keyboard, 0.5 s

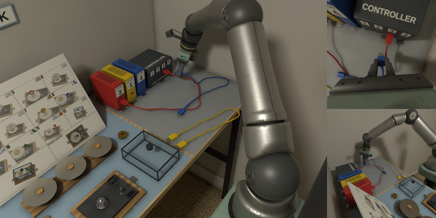R 38 653 1026, -27 96 7, 31 1 95, 20. Base. Camera 725, -3 64 77, 100 5 0

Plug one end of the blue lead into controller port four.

> a9 f19 w53 i1 e19 j1 x20
